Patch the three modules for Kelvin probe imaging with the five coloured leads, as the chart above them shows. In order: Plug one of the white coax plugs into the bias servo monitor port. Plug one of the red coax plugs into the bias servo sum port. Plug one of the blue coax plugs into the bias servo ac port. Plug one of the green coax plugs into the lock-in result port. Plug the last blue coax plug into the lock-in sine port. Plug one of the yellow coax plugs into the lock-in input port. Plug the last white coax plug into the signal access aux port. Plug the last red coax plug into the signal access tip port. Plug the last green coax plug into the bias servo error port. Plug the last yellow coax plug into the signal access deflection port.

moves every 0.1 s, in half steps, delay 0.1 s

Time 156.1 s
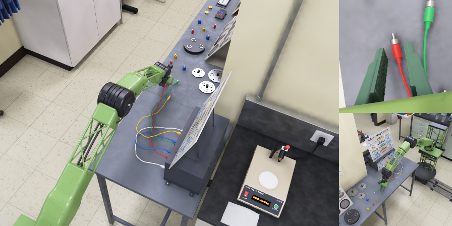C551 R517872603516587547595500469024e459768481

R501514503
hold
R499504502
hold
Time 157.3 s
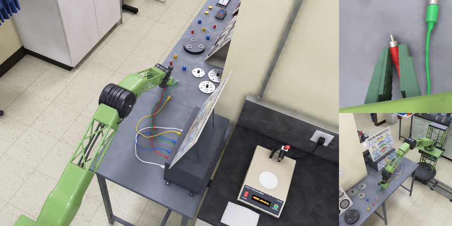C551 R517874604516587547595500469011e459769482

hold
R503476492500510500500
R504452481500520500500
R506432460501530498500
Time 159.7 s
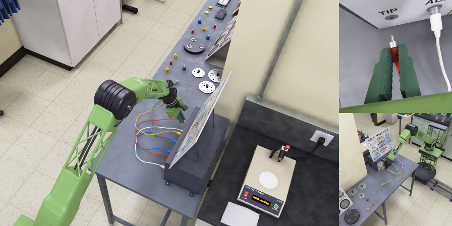C551 R542863522545587480459501409011e463738457

R510502492
hold
hold
hold
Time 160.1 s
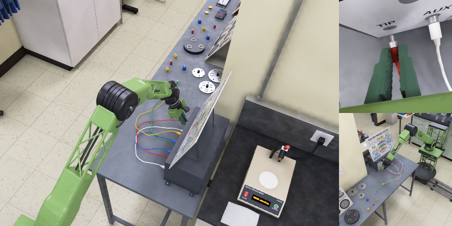C551 R544863521545586479457500410011e464739457

R500502500
R504502498
R509504497501500503500
R511502495
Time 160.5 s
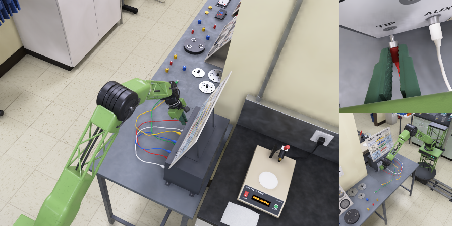C551 R544864520545587479457500410011e464739457

R509500497
R508498496
R511500495
R512500494
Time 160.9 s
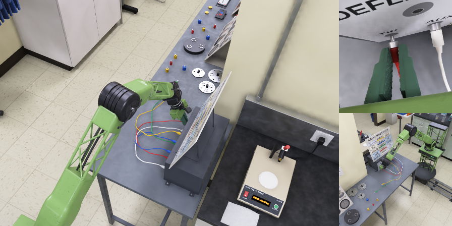C551 R546864520544587479457500410011e466740457

R513500495
R515500493
R516500494
R519500494
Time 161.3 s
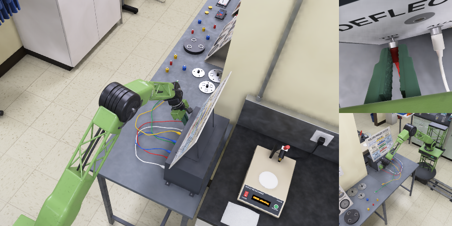C551 R547864519544587479457500410011e466740456

R521500490
R500500500500500500500
R500502500499500497500
hold
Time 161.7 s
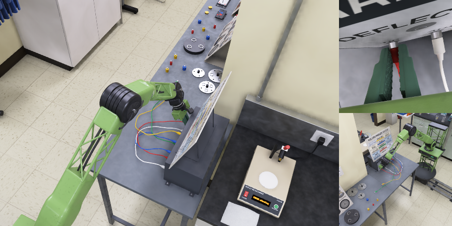C551 R548864519544587479456500410011e467740456

R504502498
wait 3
R503502499
R500502500
hold
hold
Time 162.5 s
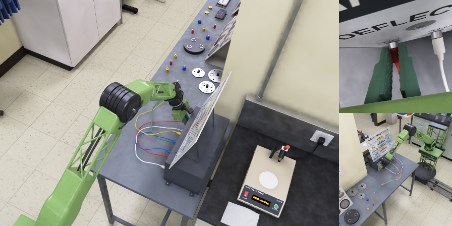C551 R548864519544587478456500410011e467740456

R500502500500500500514
hold
hold
hold
hold
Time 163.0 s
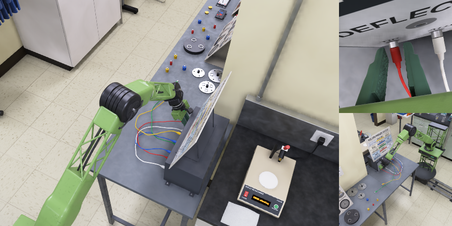C551 R548864519544587478456500410025e467740456

hold
R493490507501494498500
R476472520501486498500
R460456538500476500500
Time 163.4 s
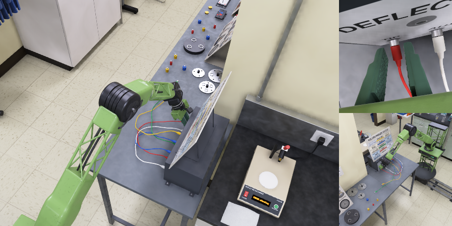C551 R547862520545587480459500409025e466739456

R452452559500466500500
R454456578500458500500
R459462588500452500500
R466472595500450500500
